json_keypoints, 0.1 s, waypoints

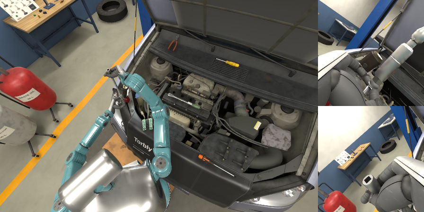R 586 -141 1395, 38 88 -29, 89 -43 -13, 0, tips 9 53 118, 19 38 119, 6 46 61. L 608 -168 1062, -3 -99 -14, -100 4 -6, 2, tips 19 -34 106, 18 -57 107, 7 -45 63. Base. Camera -35 -241 2006, 46 -13 -88, -38 -92 -7
{"right": {"points": [540.3, -246.6, 1429.6, 576.6, -136.9, 1395.9, 594.5, -145.4, 1393.3], "thumb": [8.6, 52.7, 118.0], "index": [19.3, 38.3, 118.6], "middle": [6.1, 46.1, 60.7]}, "left": {"points": [611.1, -48.8, 1078.5, 596.6, -167.2, 1061.1, 618.5, -168.0, 1062.5], "thumb": [19.0, -33.9, 106.1], "index": [18.5, -57.0, 107.4], "middle": [6.6, -44.6, 63.2]}, "base": [0.0, 0.0, 0.000]}

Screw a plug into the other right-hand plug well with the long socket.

{"right": {"points": [540.1, -246.0, 1431.5, 575.8, -136.5, 1396.3, 594.0, -145.2, 1393.6], "thumb": [17.3, 78.5, 101.1], "index": [22.5, 23.6, 108.8], "middle": [6.1, 45.0, 64.3]}, "left": {"points": [610.4, -49.1, 1086.5, 596.9, -167.5, 1069.2, 616.8, -168.3, 1070.5], "thumb": [19.9, -40.2, 103.1], "index": [19.9, -50.8, 104.1], "middle": [6.6, -44.7, 63.2]}, "base": [0.3, 0.0, 0.001]}
